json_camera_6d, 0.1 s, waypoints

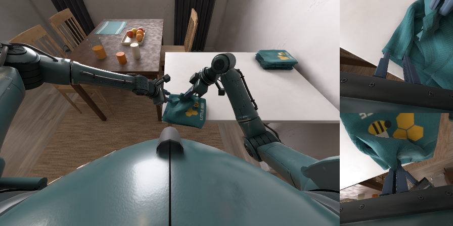R 84 -88 560, -46 38 80, -30 79 -54, 4. L -6 -86 628, 52 9 85, 24 94 -25, 29. Base. Head 0 54. Camera 1283, 0 -58 -81
{"right": {"position": [0.084, -0.088, 0.560], "rotation": [0.837, 0.485, 0.253, -0.295, 0.790, -0.537], "gripper": 0.004}, "left": {"position": [-0.006, -0.086, 0.628], "rotation": [0.818, -0.335, -0.467, 0.240, 0.938, -0.251], "gripper": 0.029}, "base": [0.000, 0.000, 0.000], "head": [0.001, 0.948]}

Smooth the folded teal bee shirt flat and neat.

{"right": {"position": [0.087, -0.083, 0.556], "rotation": [0.844, 0.474, 0.250, -0.283, 0.791, -0.542], "gripper": 0.004}, "left": {"position": [-0.006, -0.090, 0.623], "rotation": [0.817, -0.337, -0.467, 0.243, 0.937, -0.251], "gripper": 0.029}, "base": [0.000, 0.000, 0.000], "head": [0.002, 0.941]}
